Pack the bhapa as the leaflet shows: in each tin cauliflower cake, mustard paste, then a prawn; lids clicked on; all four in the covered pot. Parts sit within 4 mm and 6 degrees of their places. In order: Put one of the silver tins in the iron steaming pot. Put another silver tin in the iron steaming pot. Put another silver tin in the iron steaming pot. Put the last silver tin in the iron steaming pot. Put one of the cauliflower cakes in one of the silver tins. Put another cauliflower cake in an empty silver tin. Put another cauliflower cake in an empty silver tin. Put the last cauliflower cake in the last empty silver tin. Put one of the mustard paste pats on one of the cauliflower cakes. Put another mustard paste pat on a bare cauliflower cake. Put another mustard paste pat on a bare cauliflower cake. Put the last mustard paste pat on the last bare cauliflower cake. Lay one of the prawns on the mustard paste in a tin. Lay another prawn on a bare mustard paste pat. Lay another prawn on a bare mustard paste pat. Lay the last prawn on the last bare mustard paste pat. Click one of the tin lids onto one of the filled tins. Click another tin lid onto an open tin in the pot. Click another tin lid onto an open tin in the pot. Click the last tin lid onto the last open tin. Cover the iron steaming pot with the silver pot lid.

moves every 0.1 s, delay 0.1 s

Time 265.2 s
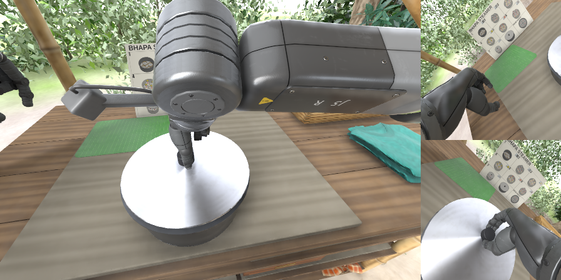C539 R487562306500600500475500597025t516524624i523566626m506564625r490543556l478542551e573521283 L409537314500600500494500400023t515479625i515426625m506457574r490460566l479461559e368536241

R500504498t503534487m500487495
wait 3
R501499499t501518495i499489496m500493497
Rt500501500i500499500m500499500
Rt500499500i500501500m500501500
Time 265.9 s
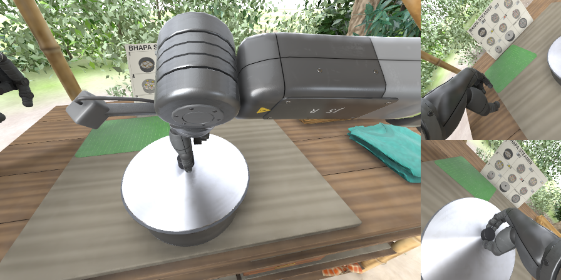C539 R487563306500600500475500597026t516524624i523566626m506564625r490543556l478542551e573521283 L409537314500600500494500400023t515479625i515426625m506457574r490460566l479461559e368536241

Rt500499500i499502500m500502500
Rt500499500i499502500m500502500
Rt500498500i500502500m500503500
Rt500494500i500507500m500509500r500498504l501498502
Ri501508500m500509500l501497503
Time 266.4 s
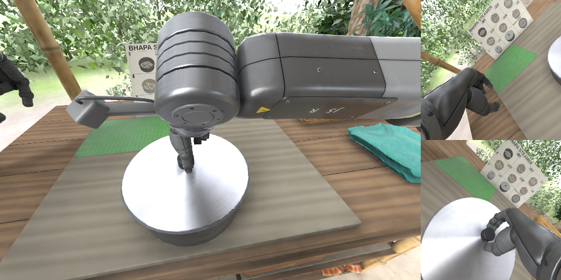C539 R487563306500600500475500597032t516521625i523569626m506567625r490543556l478542551e573521283 L409537314500600500494500400023t515479625i515426625m506457574r490460566l479461559e368536241

Rt500497500r500498507l500498505
Rm501503500
Rt500501500l501499503
Rr500500502l501500502
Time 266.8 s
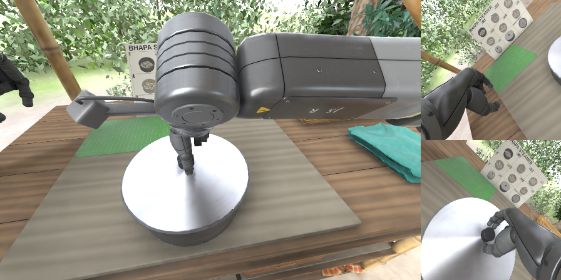C539 R487563306500600500475500597045t515516625i524577626m506576626r490540563l478539556e573521283 L409537314500600500494500400023t515479625i515426625m506457574r490460566l479461559e368536241

Rr500500502
Rr500500502l500500501
Rl500500502
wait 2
R501485499t500495500i500505500m500505500 Lt500506500i500495500
R503471499t500489500i500510500m500510500 Lt500511500i500489500
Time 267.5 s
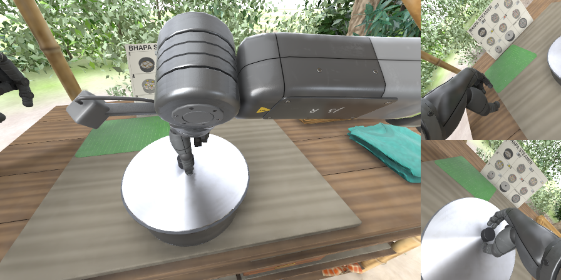C539 R487563306500600500475500597045t515517625i524577626m507577626r490540566l479539560e573521283 L409537314500600500494500400023t515479625i515426625m506457574r490460566l479461559e368536241

R512460499t500485500i500514500m500515500 Lt500516500i500485500m500500501
R525462499t500485500i500515500m500515500 Lt500517500i500483500
R541471499i500510499 Lt500513500i500488500
R552482499e542501484
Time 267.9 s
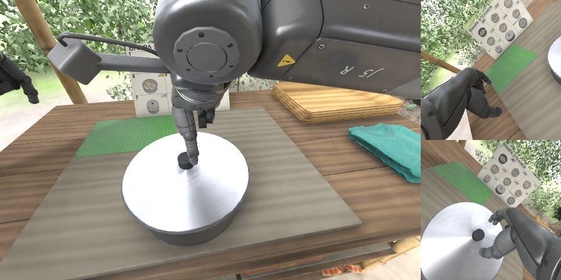C539 R493549306500600500475500597080t515500625i524595626m507594626r490540566l479539560e580517279 L409537314500600500494500400051t515498625i515407626m506457574r490460566l479461559e369536242

R558488499e548506481
R558488499e546508479
R559487499
R558487499
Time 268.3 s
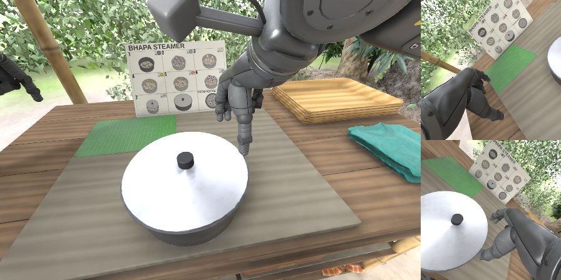C539 R512545306499600500475500597085t515497625i524597625m507597626r490540566l479539560e594519272 L409537314500600500493500400058t515503625i515404626m506457575r490460566l479461559e368536241

R558488499
R558489499
R555489499
R549490499
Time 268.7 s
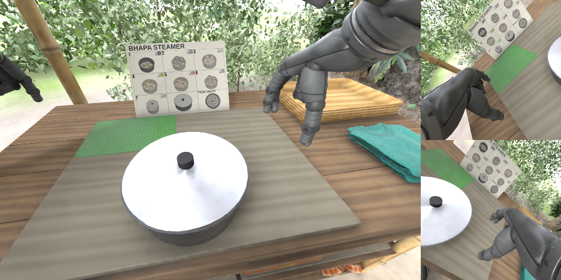C539 R538540306500600500475500597085t515497625i524597625m507597626r490540566l479539560e614527260 L409537314500600500494500400058t515503625i515404626m506457575r490460566l479461559e368536241

R536492499
R524495499e511504487
R512496499e505499492
hold
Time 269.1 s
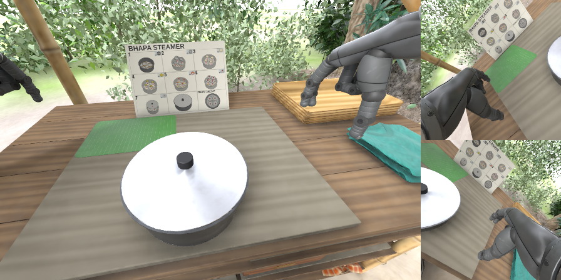C539 R550537306500600500475500597085t515497625i524597625m507597626r490540566l479539560e619529255 L409537314500600500494500400058t515503625i515404626m506457575r490460566l479461559e368536242

R501499499
hold
hold
hold
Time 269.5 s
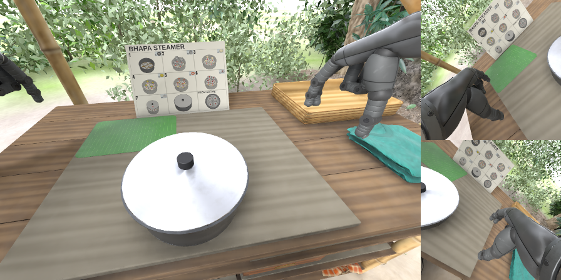C539 R551537307500600500475500597085t515497625i524597625m507597626r490540566l479539560e620529254 L409537314500600500494500400058t515503625i515404626m506457575r490460566l479461559e368537242

hold
hold
hold
hold
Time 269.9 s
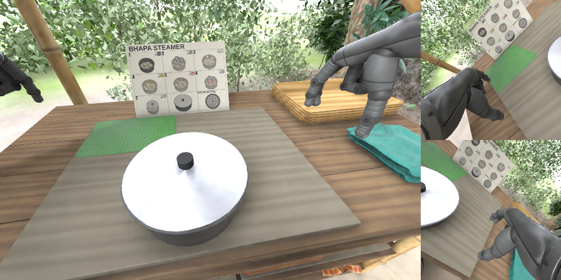C539 R551537306500600500475500597085t515497625i524597625m507597626r490540566l479539560e619529254 L409537314500600500494500400058t515503625i515404626m506457575r490460566l479461559e368537242

hold
hold
hold
hold
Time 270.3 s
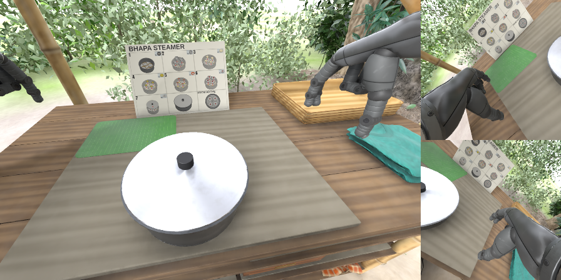C539 R551537306500600500475500597085t515497625i524597625m507597626r490540566l479539560e619529254 L409537314500600500494500400058t515503625i515404626m506457575r490460566l479461559e368537242

done
